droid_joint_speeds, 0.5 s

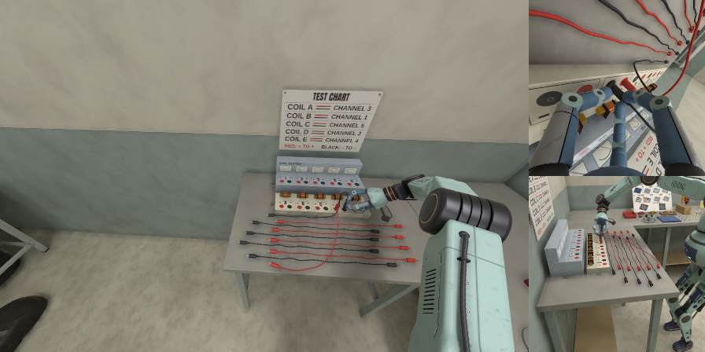R joints 29 60 57 49 80 -129, 595 -141 62, 15 72 -68, 10 67 74, 17, tips 0 -17 147, 10 13 146, -10 12 144. Torso joints 282. Base. Camera 54 215 691, 75 5 -66, 6 -100 0

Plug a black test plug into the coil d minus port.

[0.00, -0.01, 0.02, 0.00, -0.01, -0.01, 1.00, 0.000, 0.000, 0.000, 0.000, 0.000, 0.000, 0.000, 0.000, 0.000, 0.000, 0.000, 0.000, 0.000]
